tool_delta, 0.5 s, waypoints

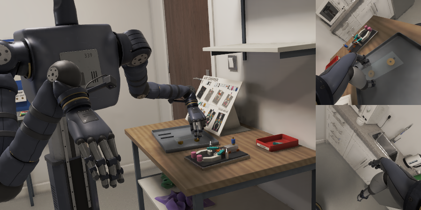R -138 261 634, 0 100 0, 60 0 -80, 96, tips 15 -12 123, 21 106 124, 4 106 125, -13 107 122, -28 104 102. L 141 484 1525, 0 100 0, -23 0 97, 47, tips 15 -15 124, 24 -77 125, 6 -77 125, -10 -40 61, -21 -40 55. Base. Camera 524, -2 20 98, 100 9 0

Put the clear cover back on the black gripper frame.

R500500500 L500500473500500500485t501479497i499511498m500510497r500499497l500499497 B500500500
